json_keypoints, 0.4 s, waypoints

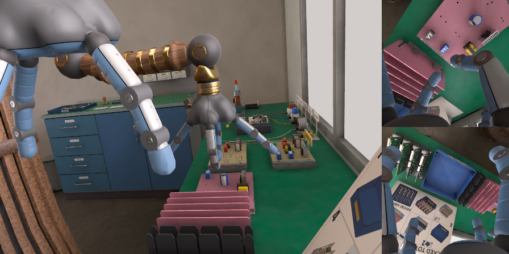R 709 -210 339, 0 0 -100, 0 100 0, 195, tips 0 -110 179, 109 0 179, 0 109 179, -109 0 179. L 661 227 148, 0 1 -100, -30 95 1, 34, tips 0 27 179, 145 0 159, 0 -27 179, -147 0 157. Base. Camera 973 -407 428, -50 83 -25, 87 48 -13
{"right": {"points": [709.4, -210.2, 458.6, 709.2, -317.8, 338.5, 709.3, -102.4, 338.7], "thumb": [0.0, -109.6, 178.9], "index": [109.4, 0.0, 179.0], "middle": [0.0, 109.4, 179.0], "ring": [-109.4, 0.0, 179.0]}, "left": {"points": [661.4, 225.6, 267.6, 652.9, 252.4, 147.9, 669.3, 201.2, 147.3], "thumb": [0.0, 26.8, 178.9], "index": [144.6, 0.0, 158.9], "middle": [-0.2, -26.6, 178.9], "ring": [-146.5, 0.0, 156.9]}, "base": [0.0, 0.0, 0.000]}

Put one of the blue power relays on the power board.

{"right": {"points": [709.4, -209.3, 458.7, 709.0, -317.0, 338.7, 709.2, -101.6, 338.7]}, "left": {"points": [660.6, 225.2, 161.2, 652.3, 251.0, 41.2, 668.4, 199.2, 41.2], "thumb": [0.0, 25.4, 178.9], "index": [147.1, 0.0, 157.0], "middle": [-0.3, -25.3, 178.9], "ring": [-146.5, 0.0, 156.8]}, "base": [0.2, 0.1, 0.000]}
